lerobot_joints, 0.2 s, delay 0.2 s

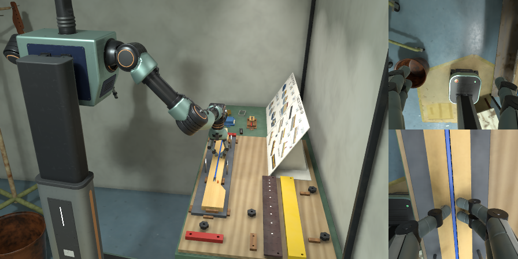R joints -7 45 85 43 -75 83, 393 -517 67, 7 -5 -100, 7 -100 5, 8, tips 0 -12 144, 12 12 147, -12 12 146. L joints 38 -7 76 -6 -114 92, 593 181 243, 0 0 -100, 0 -100 0, 126, tips 0 75 145, 12 -74 147, -12 -74 147. Torso joints 856. Base. Camera -1162 -793 936, 88 23 -42, 25 -97 0
{"right_j1.pos": -7.3, "right_j2.pos": 45.2, "right_j3.pos": 85.1, "right_j4.pos": 43.1, "right_j5.pos": -75.1, "right_j6.pos": 82.9, "right_grip.pos": 6, "right_thumb_x.pos": 0.0, "right_thumb_y.pos": -12.2, "right_thumb_z.pos": 144.2, "right_index_x.pos": 11.5, "right_index_y.pos": 12.3, "right_index_z.pos": 146.5, "right_middle_x.pos": -11.5, "right_middle_y.pos": 12.5, "right_middle_z.pos": 146.1, "left_j1.pos": 38.2, "left_j2.pos": -7.4, "left_j3.pos": 75.6, "left_j4.pos": -6.4, "left_j5.pos": -113.8, "left_j6.pos": 91.9, "left_grip.pos": 100, "left_thumb_x.pos": 0.0, "left_thumb_y.pos": 75.1, "left_thumb_z.pos": 145.4, "left_index_x.pos": 11.5, "left_index_y.pos": -74.1, "left_index_z.pos": 146.5, "left_middle_x.pos": -11.5, "left_middle_y.pos": -74.1, "left_middle_z.pos": 146.5, "t1.pos": 856.1, "forward.pos": 0.0, "left.pos": 0.0, "turn_left.pos": 0.0}

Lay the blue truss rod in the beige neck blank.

{"right_j1.pos": -7.2, "right_j2.pos": 46.5, "right_j3.pos": 86.3, "right_j4.pos": 44.6, "right_j5.pos": -76.8, "right_j6.pos": 83.5, "right_grip.pos": 10, "right_thumb_x.pos": 0.0, "right_thumb_y.pos": -16.4, "right_thumb_z.pos": 145.2, "right_index_x.pos": 11.5, "right_index_y.pos": 12.9, "right_index_z.pos": 146.5, "right_middle_x.pos": -11.5, "right_middle_y.pos": 14.5, "right_middle_z.pos": 146.4, "left_j1.pos": 38.3, "left_j2.pos": -7.4, "left_j3.pos": 75.6, "left_j4.pos": -6.4, "left_j5.pos": -113.9, "left_j6.pos": 91.9, "left_grip.pos": 100, "left_thumb_x.pos": 0.0, "left_thumb_y.pos": 75.2, "left_thumb_z.pos": 145.4, "left_index_x.pos": 11.5, "left_index_y.pos": -74.1, "left_index_z.pos": 146.5, "left_middle_x.pos": -11.5, "left_middle_y.pos": -74.1, "left_middle_z.pos": 146.5, "t1.pos": 856.1, "forward.pos": 0.1, "left.pos": 0.1, "turn_left.pos": 0.0}
